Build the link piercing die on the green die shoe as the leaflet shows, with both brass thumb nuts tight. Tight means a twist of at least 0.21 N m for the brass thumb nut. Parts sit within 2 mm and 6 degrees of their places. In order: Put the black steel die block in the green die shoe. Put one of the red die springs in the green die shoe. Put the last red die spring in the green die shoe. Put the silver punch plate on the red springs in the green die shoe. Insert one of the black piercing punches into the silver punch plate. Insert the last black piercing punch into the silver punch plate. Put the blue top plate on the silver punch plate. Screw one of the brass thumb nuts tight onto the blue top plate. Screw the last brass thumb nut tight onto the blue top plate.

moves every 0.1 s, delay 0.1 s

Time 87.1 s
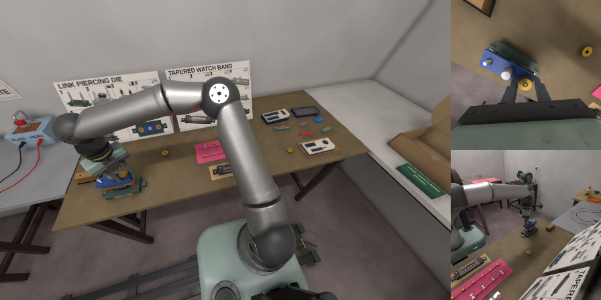C551 R403621316500600500563500578035e492550331

hold
hold
hold
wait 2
R500500501501523500500
R500500501501547499500
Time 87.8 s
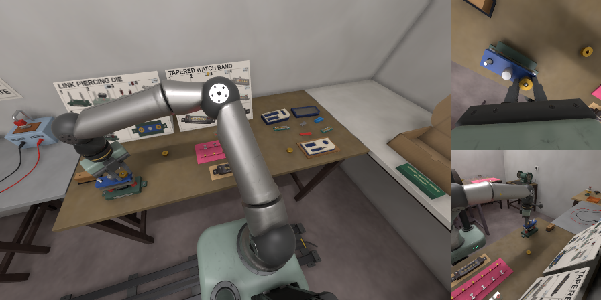C551 R403620316500600500566500575026e492549329

R500500501500555499500
R501500501500555500500
R501500501501555500500e499486483
R501500501501555499500
R501500501501555499500
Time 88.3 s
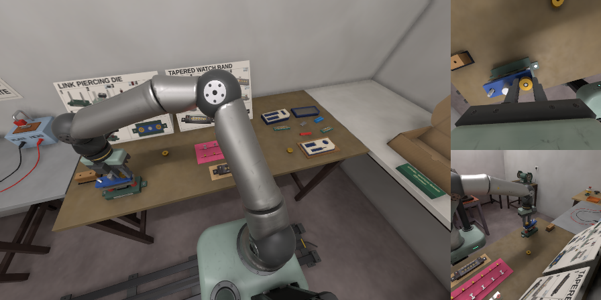C551 R403620316500600499598500482026e491541319

R501500501501555499500
R501500501500555499500
R501500501500555499500
R502500501500555499500e497493485
R502500500500555499500
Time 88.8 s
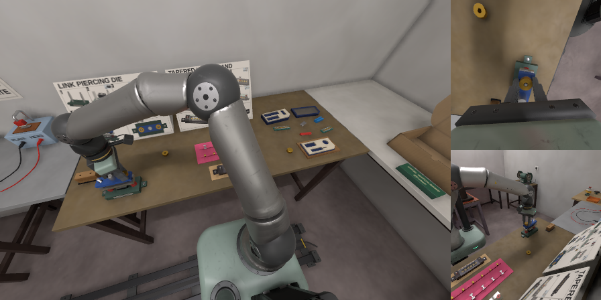C551 R403621316500600500534500406026e489535310

R502500500500555499500
R502500500500556499500
R502500500500556499500
R502500500500555499500
R501500500500555499500
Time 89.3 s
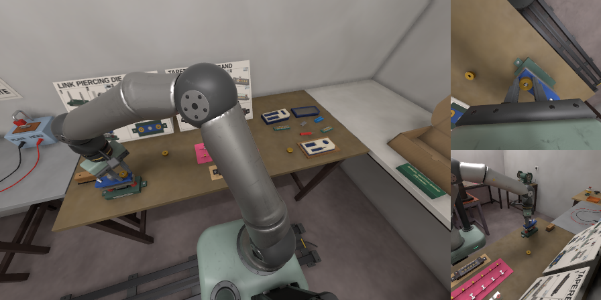C551 R403620316500600500435500424026e487531301

R501500500500555499500
R501500500500555500500e497497490
R501500500500555500500
R501500500500555500500
R501500500500554500500
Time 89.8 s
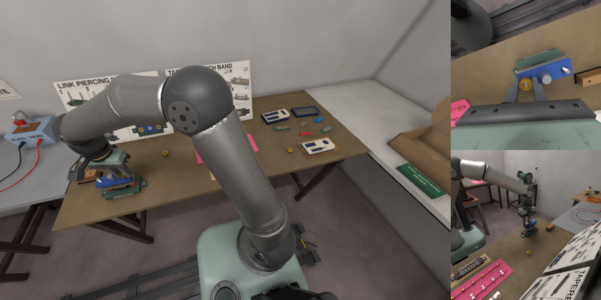C551 R403621316500600500402500518026e485530295

R501500500500554500500
R501500500500555499500
R501500500500555499500
R500500500500551499514
R500500500500531500509
